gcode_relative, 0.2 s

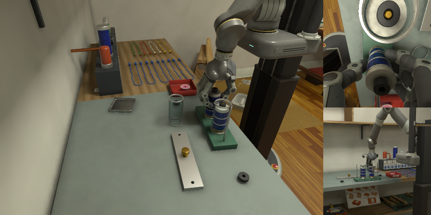R 415 269 107, 4 -3 -100, 99 -12 4, 42, tips 0 -30 175, 30 23 176, 0 35 178, -30 24 176. Base. Camera 781 907 548, -19 -81 -56, -97 23 -1

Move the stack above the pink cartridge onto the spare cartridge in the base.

G91 G1 X-0.1 Y0.0 Z-8.8 A0.0 B0.0 C0.0 S27.9
